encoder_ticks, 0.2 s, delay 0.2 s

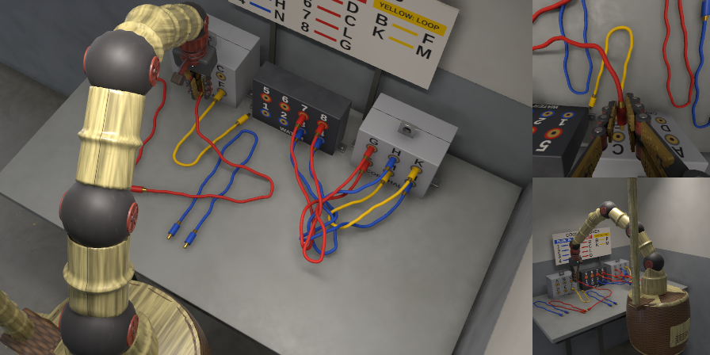R joints -20 33 14 85 -1 42 13, 675 226 157, 10 2 -99, -13 99 1, 15. Torso joints 261. Base. Camera -112 -385 1450, 44 23 -87, 50 -86 2
1826,2425,2202,3019,2036,2523,2195,15,261,0,0,2048

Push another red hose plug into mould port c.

1839,2531,2175,2907,2054,2619,2233,0,262,0,0,2048
